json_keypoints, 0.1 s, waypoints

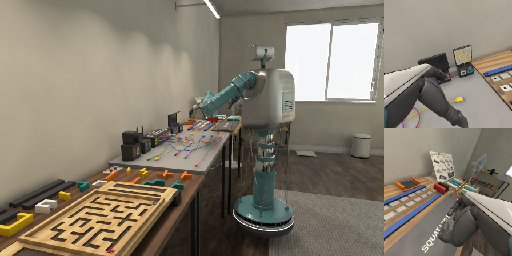R 541 -235 188, 33 27 -91, 64 -77 0, 9, tips 18 30 106, 18 64 108, 6 43 74. L 514 218 169, 27 -34 -90, -78 -63 1, 96, tips 16 12 123, 21 -106 124, 4 -106 125. Base. Camera -925 1715 436, 70 -69 -18, -71 -71 0
{"right": {"points": [502.0, -267.5, 296.5, 531.9, -223.9, 187.8, 550.6, -246.1, 187.9], "thumb": [17.6, 29.9, 106.1], "index": [17.5, 64.3, 108.1], "middle": [6.3, 43.5, 74.3]}, "left": {"points": [481.1, 259.4, 276.6, 468.7, 181.7, 169.0, 558.6, 255.0, 168.3], "thumb": [15.5, 12.4, 122.8], "index": [20.8, -105.9, 124.0], "middle": [4.3, -106.0, 125.3]}, "base": [0.0, 0.0, 0.000]}

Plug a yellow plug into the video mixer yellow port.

{"right": {"points": [501.9, -267.2, 296.0, 532.1, -223.2, 187.5, 550.7, -245.5, 187.5], "thumb": [17.7, 29.6, 106.2], "index": [17.4, 65.0, 108.2], "middle": [6.2, 43.4, 73.7]}, "left": {"points": [498.9, 244.3, 270.4, 468.2, 181.4, 157.0, 567.6, 241.1, 156.3], "thumb": [15.6, 12.5, 122.7], "index": [21.0, -105.7, 124.4], "middle": [4.4, -106.1, 125.0]}, "base": [-0.1, 0.2, -0.001]}
